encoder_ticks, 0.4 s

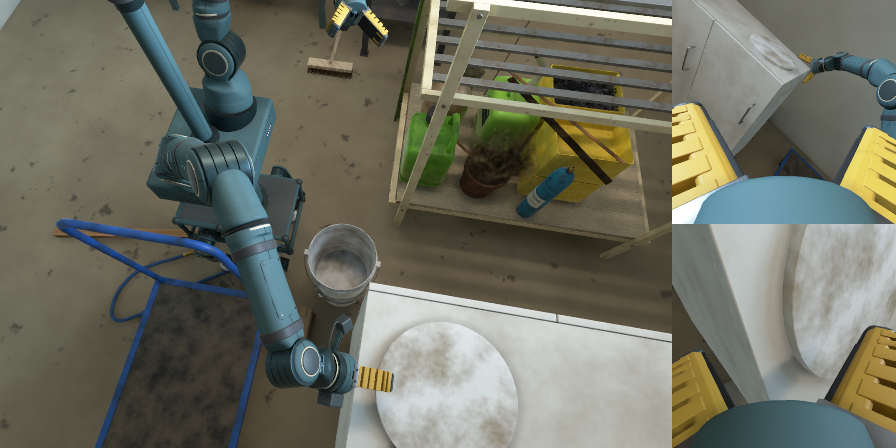R joints 3 35 -62 73 60 57 12, 582 -598 1137, 62 0 -79, 79 0 62, 87. L joints 1 -4 0 123 76 58 88, 462 92 1306, 39 -91 -13, -81 -41 43, 87. Torso joints 117. Camera 533 -601 1922, -7 37 -93, 98 17 0
2085,2450,1339,2883,2736,2692,2190,87,2064,2004,2046,3442,2912,2707,3050,87,117

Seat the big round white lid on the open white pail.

2094,2462,1348,2874,2740,2691,2192,87,2064,2005,2046,3441,2912,2707,3050,87,117
